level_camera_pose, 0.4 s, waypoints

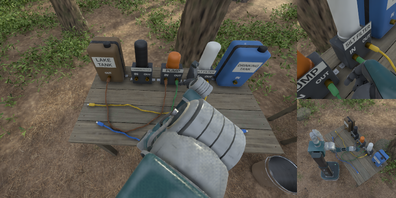R 208 542 482, -50 69 52, 84 26 47, 19, tips 15 23 124, 15 71 126, 7 44 74, -10 40 66, -22 39 59. Base. Head -53 56. Camera 1461, 0 83 56, 100 0 0
R552635370450569552584526547019t500500500i500500500m500500500r500500500l500500500 B500500500 E500500

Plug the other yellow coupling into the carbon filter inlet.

R529635370436570532557514581020r500500499
